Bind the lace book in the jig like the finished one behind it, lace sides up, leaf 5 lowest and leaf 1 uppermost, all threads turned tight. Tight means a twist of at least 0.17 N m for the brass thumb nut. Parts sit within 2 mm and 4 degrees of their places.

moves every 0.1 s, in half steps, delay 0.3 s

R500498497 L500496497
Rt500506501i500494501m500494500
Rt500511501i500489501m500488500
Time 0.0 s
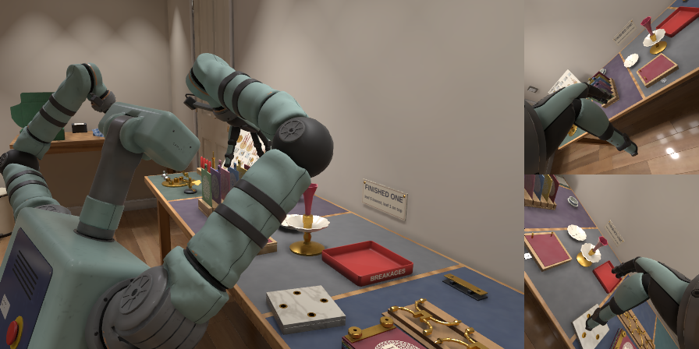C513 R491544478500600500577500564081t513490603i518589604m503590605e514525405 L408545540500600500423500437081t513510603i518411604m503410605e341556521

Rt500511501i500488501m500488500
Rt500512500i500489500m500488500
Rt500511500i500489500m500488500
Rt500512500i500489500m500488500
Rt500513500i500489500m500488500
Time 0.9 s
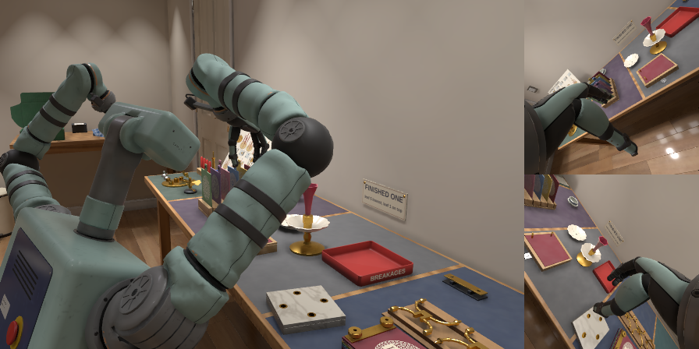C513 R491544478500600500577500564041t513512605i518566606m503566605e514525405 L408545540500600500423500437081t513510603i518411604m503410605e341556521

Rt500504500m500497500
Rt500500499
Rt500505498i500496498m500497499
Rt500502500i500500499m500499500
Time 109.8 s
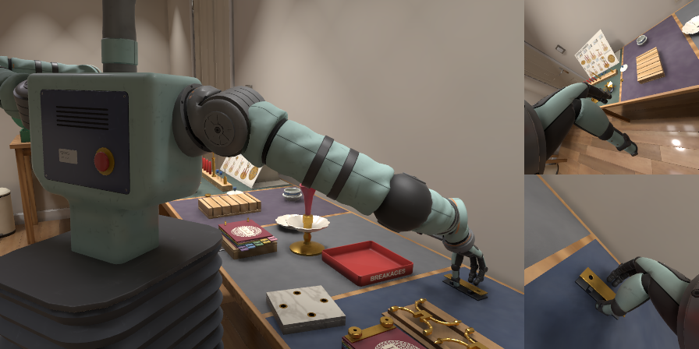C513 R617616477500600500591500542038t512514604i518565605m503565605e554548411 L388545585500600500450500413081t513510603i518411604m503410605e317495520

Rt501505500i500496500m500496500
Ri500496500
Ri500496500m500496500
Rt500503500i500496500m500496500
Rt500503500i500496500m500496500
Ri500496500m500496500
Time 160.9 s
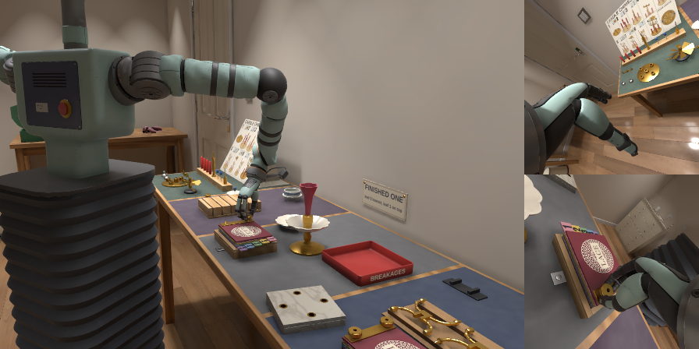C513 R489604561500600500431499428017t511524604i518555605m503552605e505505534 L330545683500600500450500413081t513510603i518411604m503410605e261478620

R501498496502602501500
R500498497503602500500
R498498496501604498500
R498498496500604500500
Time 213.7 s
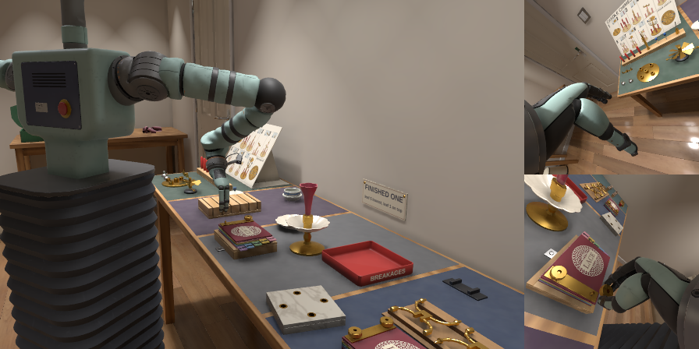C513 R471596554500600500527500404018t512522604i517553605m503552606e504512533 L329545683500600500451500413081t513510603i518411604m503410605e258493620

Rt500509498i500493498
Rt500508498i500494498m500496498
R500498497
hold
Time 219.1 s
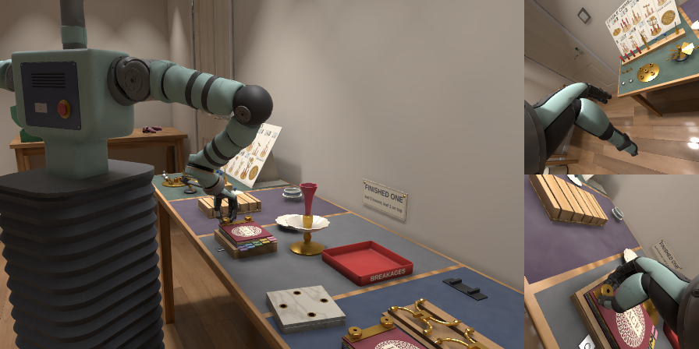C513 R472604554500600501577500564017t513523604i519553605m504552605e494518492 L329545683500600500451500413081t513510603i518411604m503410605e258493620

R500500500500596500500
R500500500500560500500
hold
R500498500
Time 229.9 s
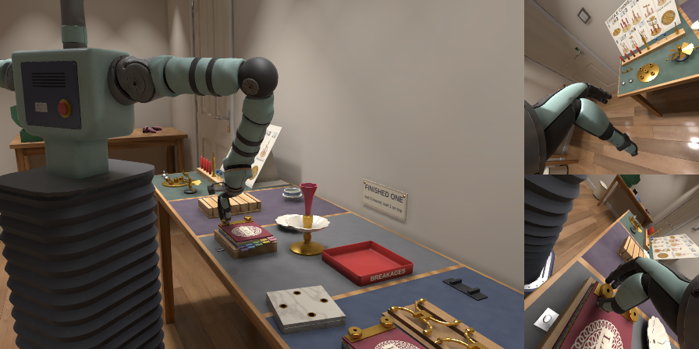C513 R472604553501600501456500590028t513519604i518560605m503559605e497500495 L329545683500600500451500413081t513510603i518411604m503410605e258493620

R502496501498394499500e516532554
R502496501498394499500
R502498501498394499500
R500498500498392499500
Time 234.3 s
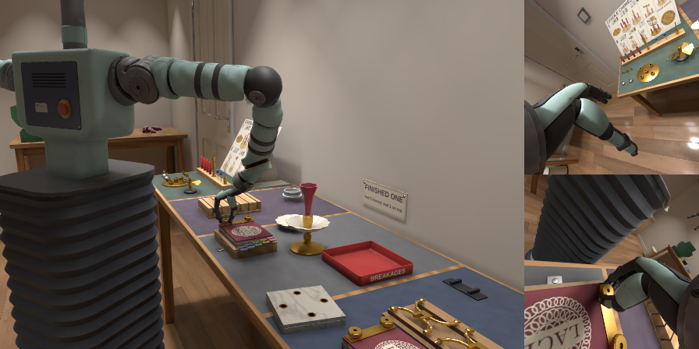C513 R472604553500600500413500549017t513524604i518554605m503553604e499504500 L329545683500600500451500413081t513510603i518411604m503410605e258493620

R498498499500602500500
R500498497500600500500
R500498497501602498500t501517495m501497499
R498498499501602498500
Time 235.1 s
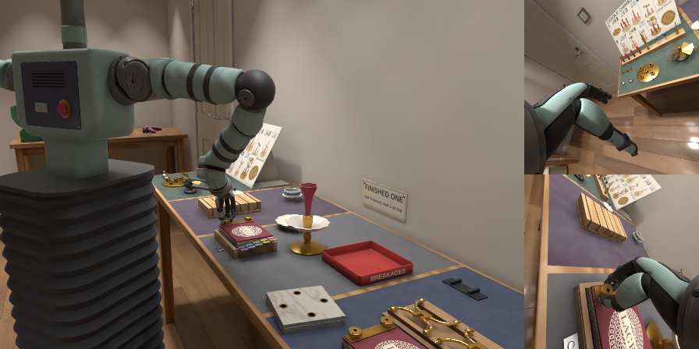C513 R472604553500600500548500588017t514524604i518554606m504553604e495509491 L329545683500600500451500413081t513510603i518411604m503410605e258493620

R501498498500602500500t501515495
R500498497500602500500t502517494i498487495m500497499
R500498497498594499500t502518494i498486495
R498498499498558499500
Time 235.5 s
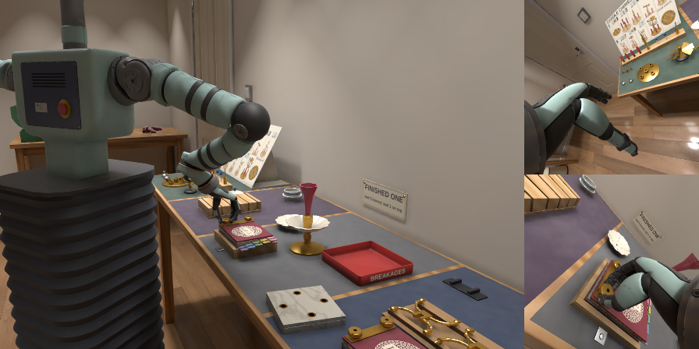C513 R472604553499600500596500529017t514523604i519554605m504553604e493527495 L329545683500600500451500413081t513510603i518411604m503410605e258493620

R500498497498520499500
Rt502515496i499488496
R500498497500500500500t502512497i500490497m500498500
R500498497t502514496i500488496m500498499
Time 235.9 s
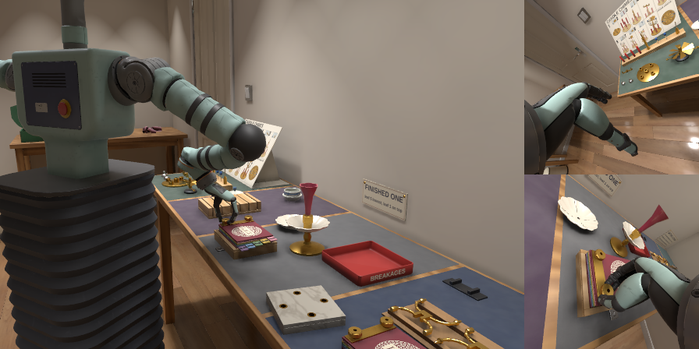C513 R472605553500600501594500466017t513524604i517554605m503554604e490539504 L329545683500600500451500413081t513510603i518411604m503410605e258493620

Rt501512497i500491497
R500498497500498500500t500504499i499497499m500499499
R500498497500496500500t500499500i499501500m500501500
R500498497500494500500t500499500i499501500m500502500
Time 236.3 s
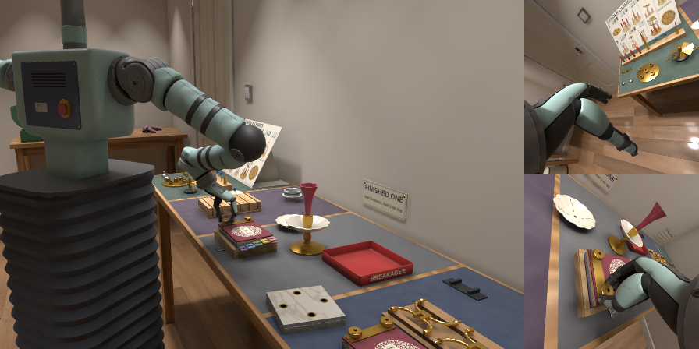C513 R472605553500600500593500464018t514524604i518554605m503554605e491539504 L329545683500600500451500413081t513510603i518411604m503410605e258493620

R500498497500490500500t500498500i499502500m500502500
R500498497500476500500t500498500i500502500m500503500
R501496498500458500500t500496500i500503500m500503500
R501496498500430500500i500503500e506460463
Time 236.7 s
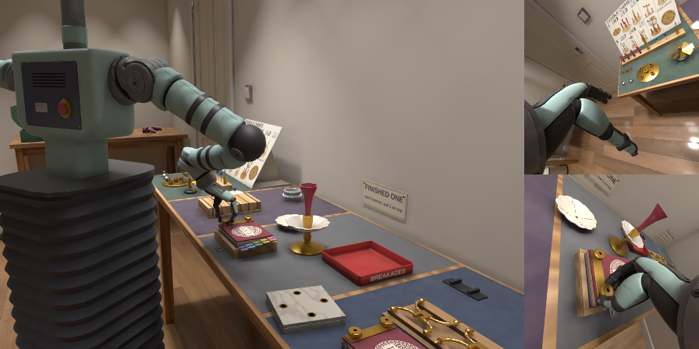C513 R472605553500600500594500467021t514522604i518556605m503554604e491539504 L329545683500600500451500413081t513510603i518411604m503410605e258493620

R501498498500406500500t500498500i500502500
R498498499502396501500m500502501
R498498499502394501500t499500500
R498498499502392501500
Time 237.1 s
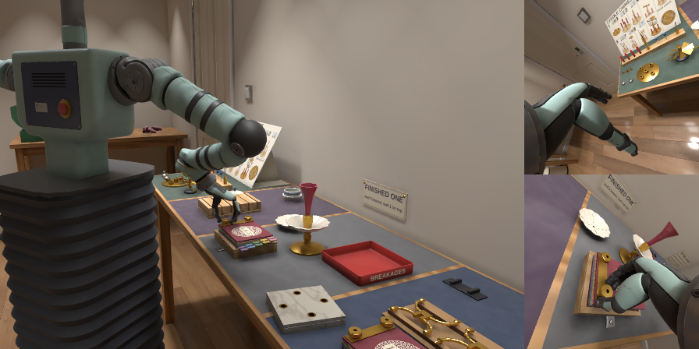C513 R472604553500600500600500500027t514519604i517559605m503558604e491534499 L329545683500600500451500413081t513510603i518411604m503410605e258493620

R498498499502392501500
R501498498502394501500m500501500
R501496498502394501500
R501496498500394500500
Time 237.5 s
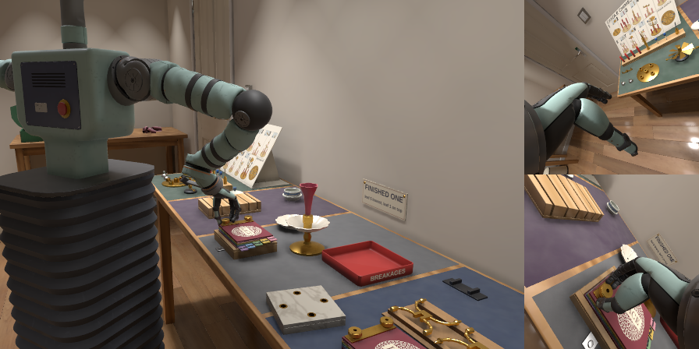C513 R472605553501600500569500572029t513518604i517560605m503559605e494516491 L329545683500600500451500413081t513510603i518411604m503410605e258493620

R501498498500394500500
R501498498499392502500
R502498501499392502500
R502496501499394502500
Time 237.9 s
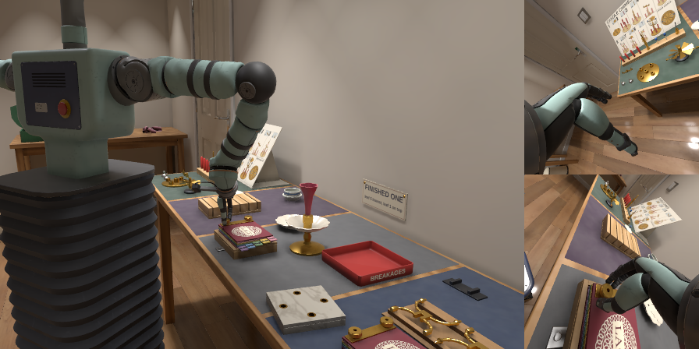C513 R472605553501600500495500600029t513518604i517560605m503560605e496502492 L329545683500600500451500413081t513510603i518411604m503410605e258493620

R502496501500394500500
R502498501500394500500e517528547
R502498501500394500500
R502496501498392499500
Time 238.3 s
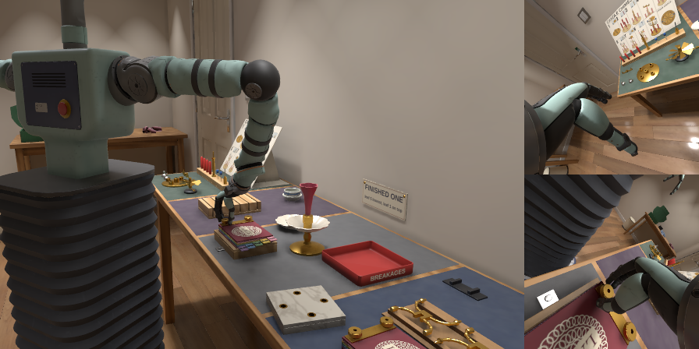C513 R472604553500600500424500565029t513518604i517560605m503560605e499502498 L329545683500600500451500413081t513510603i518411604m503410605e258493620

R502496501498392499500
R500498503498394499500
R499498502500394500500
R500498500501392498500e504522562
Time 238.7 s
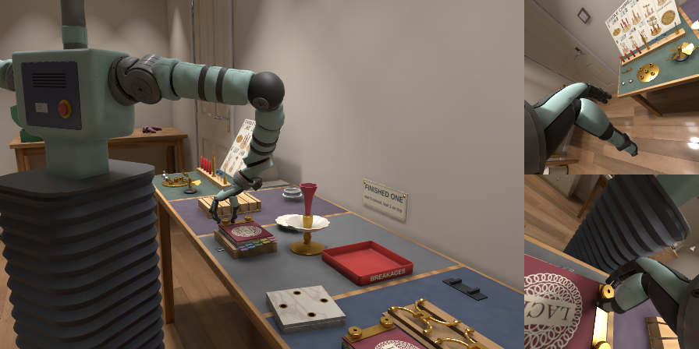C513 R472604553500600501401500490029t513518604i517560605m503560605e502509508 L330545683500600500451500413081t513510603i518411604m503410605e258493620

R500498500500392497500
R499496502500394497500
R499496502500394500500
R499498502500394500500
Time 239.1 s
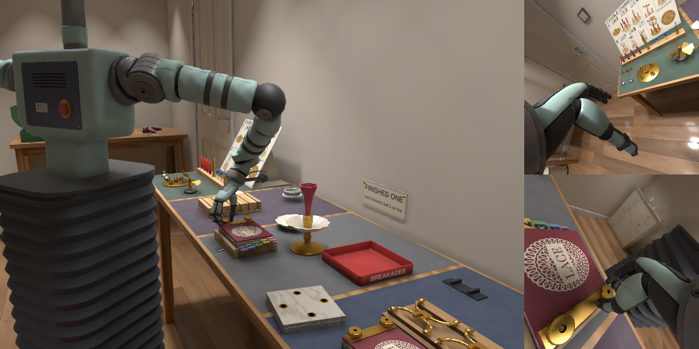C513 R472605553499600501439500421029t513518604i517560605m503560605e503515521 L330545683500600500451500413081t513510603i518411604m503410605e258493620

R500498500501394498500
R500498500501392498500
R498498499501402498500
R498498499501440498500
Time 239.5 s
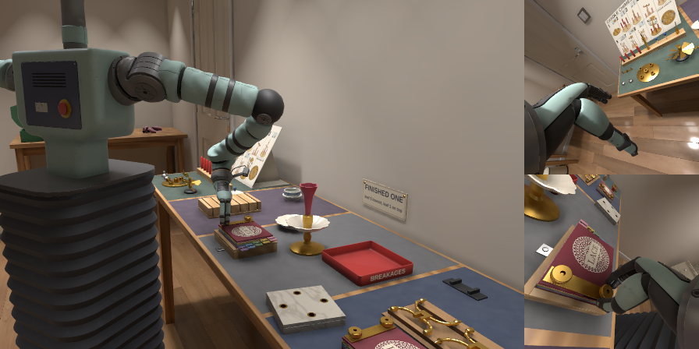C513 R472605553499600500516500401029t513518604i517560605m503560605e502519530 L329545683500600500451500413081t513510603i518411604m503410605e258493620

R498498499
R498498499500498500500
hold
Rt500503500i500497500m500497500
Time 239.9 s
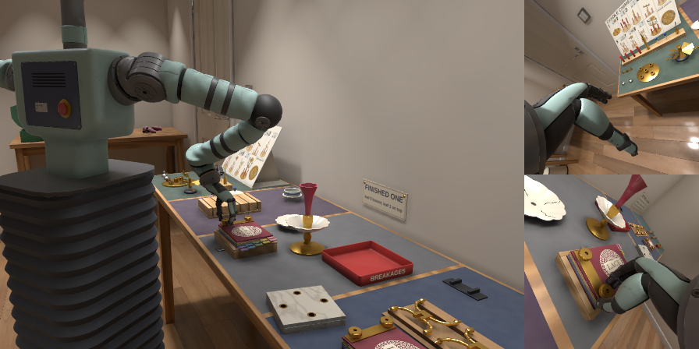C513 R472604553500600500574500433029t513518604i517560605m503560605e501522531 L329545683500600500451500413081t513510603i518411604m503410605e258493620

R500498497500502500500t500505500i500494500m500495500
Rt500505500
R500498497500504500500t500505500i500495500m500495500
R501498498500506500500t500503499i500497499m500499500
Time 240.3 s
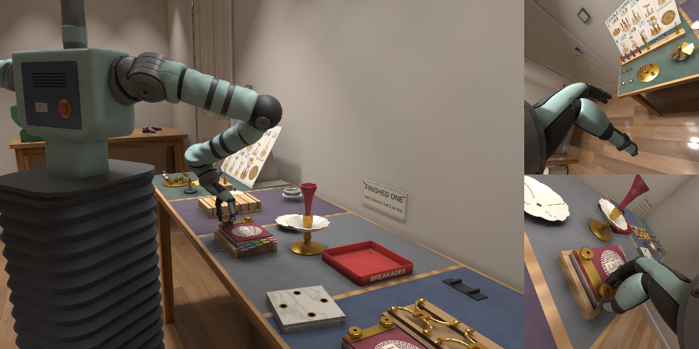C513 R472605553500600500575500434028t513519604i517559605m503560605e501522531 L329545683500600500451500413081t513510603i518411604m503410605e258493620

R501498498500506500500t501510497i500493498m500498499
R500498497500508500500t502517495i500489496m500497498
R500498497500514500500t502519494i500488496m500496498
R500496497500522500500t502519494i499487496m500496499
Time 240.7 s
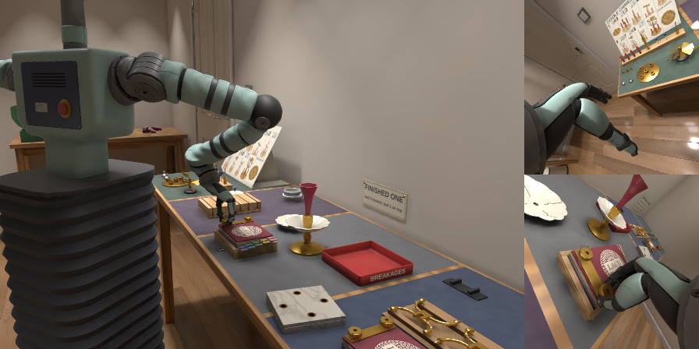C513 R472605553500600500573500431021t513522605i517555606m503554605e501522531 L329545683500600500451500413081t513510603i518411604m503410605e258493620

R500496497500544500500
R500498497500568500500
R500498497500586500500
R500496497500598500500
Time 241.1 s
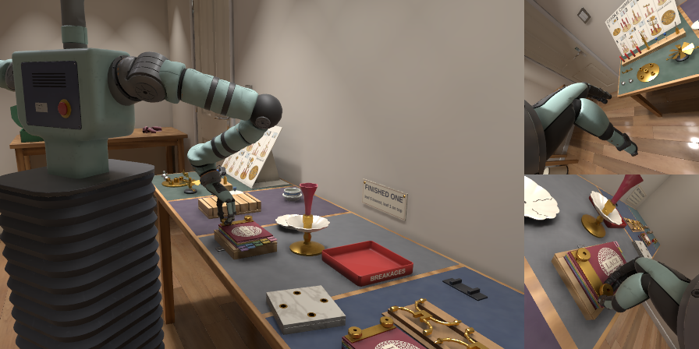C513 R472605553500600500565500424018t512523604i518554605m503553604e502522532 L329545683500600500451500413081t513510603i518411604m503410605e258493620

R500496497500602500500
R500498497500602500500
R500498497500600500500
R500498497500600500500
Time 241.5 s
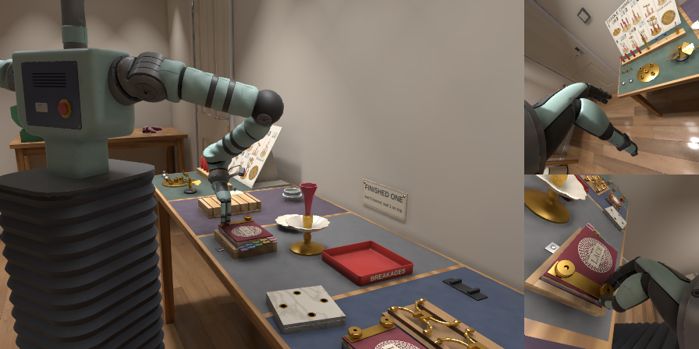C513 R472605553500600500507500400017t512524604i517554605m503553605e502519530 L329545683500600500451500413081t513510603i518411604m503410605e258493620

R501498498503600500500
R501498498503602500500
R501498498500602500500
R500496497500600500500
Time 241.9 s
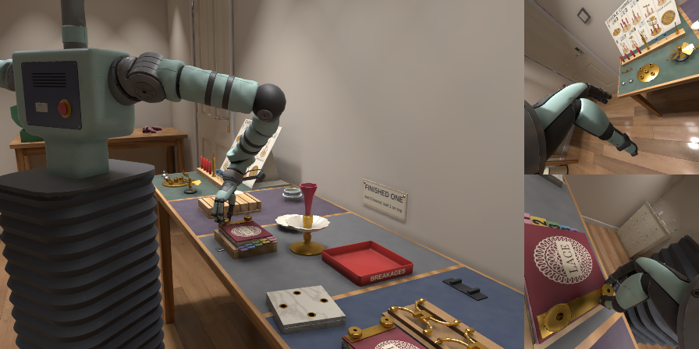C513 R472605553500600499435499424017t511524604i517554605m503553605e503515521 L330545683500600500451500413081t513510603i518411604m503410605e258493620

R500498497501600498500t505518494i500487495m501495498
R500498497501602498500
R500496497503600500500
R500498497503600500500
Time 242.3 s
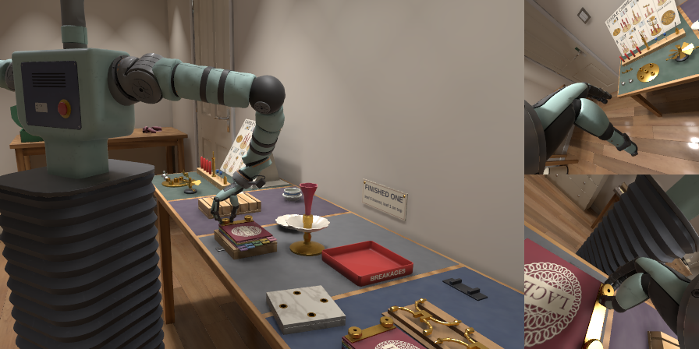C513 R472605553500600499400500492017t511524604i517554606m503554605e502509509 L329545683500600500451500413081t513510603i518411604m503410605e258493620

R498498496501602498500
R498496496501602498500
R498498499500600500500e493492483
R498498499500600500500
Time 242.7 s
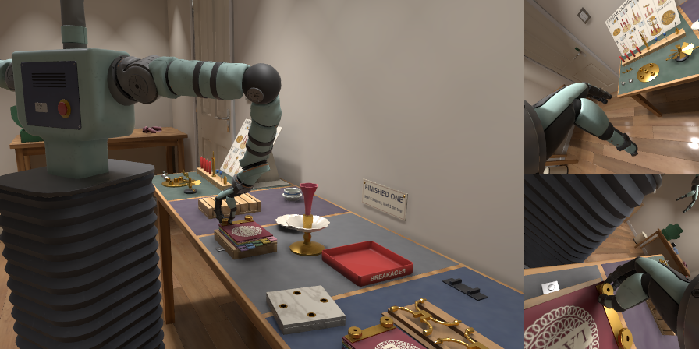C513 R472605553500600500424500564017t513524604i519554605m504553605e499503498 L329545683500600500451500413081t513510603i518411604m503410605e258493620

R498498499501600498500
R498498499501602498500
R498498499500602500500
R501498498500602500500
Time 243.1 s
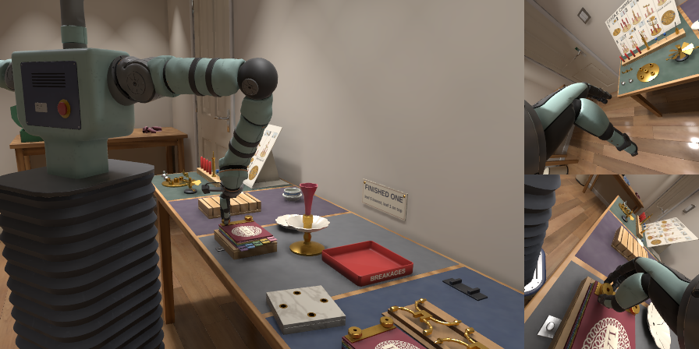C513 R472605553500600499491501600017t514524604i519555605m504553604e497501494 L329545683500600500451500413081t513510603i518411604m503410605e258493620

R501498498500602497500
R501498498500602497500
R501498498498602499500
R501498498498602499500
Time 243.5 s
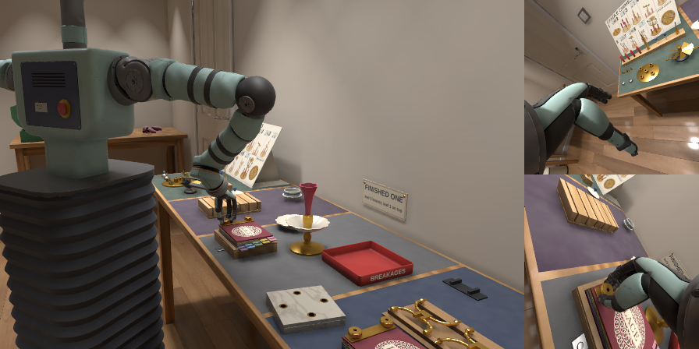C513 R472605553499600500564501577017t514524604i519554605m504553604e496513493 L329545683500600500451500413081t513510603i518411604m503410605e258493620

R501498498500602500500
R501498498500594500500
R500498497498558499500
R500498497498520499500
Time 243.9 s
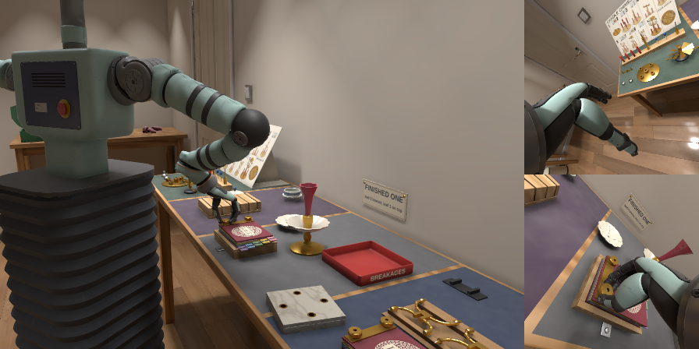C513 R472605553500600500600500509017t514524604i519554605m504553604e492531499 L329545683500600500451500413081t513510603i518411604m503410605e258493620

hold
hold
R501496498500498500500t501509498i499493498m500498499
R501496498500496500500t499500500i500499500m500499500
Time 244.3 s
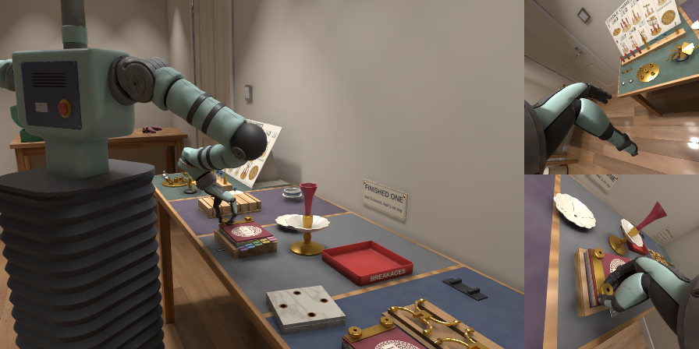C513 R472605553500600500593500464017t514524604i519554605m504553604e491538505 L329545683500600500451500413081t513510603i518411604m503410605e258493620

R501498498500494500500t500499500i500501500m500501500
R501498498500490500500t500499500i500502500m500502500
R501496498500476500500t500499500i500502500m500503500e505486491
R501498498500456500500t500498500i500503500m500503500
